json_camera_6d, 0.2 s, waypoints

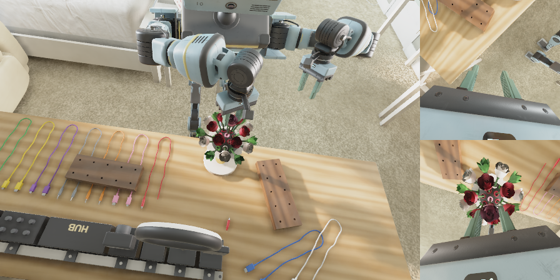R 70 -67 704, -7 51 86, -90 33 -27, 36. L 364 -183 824, -6 71 70, -47 -64 61, 49. Base. Camera 880, 7 -51 -86
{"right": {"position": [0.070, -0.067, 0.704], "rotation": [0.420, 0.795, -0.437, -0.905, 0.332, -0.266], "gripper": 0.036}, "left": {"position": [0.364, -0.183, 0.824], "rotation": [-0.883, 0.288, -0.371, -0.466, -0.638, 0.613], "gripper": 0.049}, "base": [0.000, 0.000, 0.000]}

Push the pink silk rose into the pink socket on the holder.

{"right": {"position": [0.069, -0.067, 0.705], "rotation": [0.421, 0.795, -0.436, -0.905, 0.332, -0.267], "gripper": 0.031}, "left": {"position": [0.364, -0.183, 0.824], "rotation": [-0.883, 0.288, -0.371, -0.466, -0.638, 0.613], "gripper": 0.049}, "base": [0.000, 0.000, 0.000]}
